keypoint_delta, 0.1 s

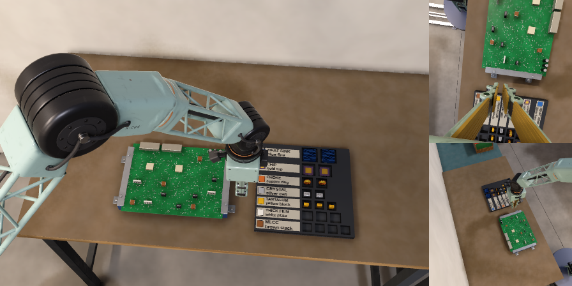R 70 1266 572, 2 100 0, 8 0 100, 13. Base. Camera 2223, -1 87 49, 100 1 0

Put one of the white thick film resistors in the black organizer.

R451497506494500498494500498 B500500500
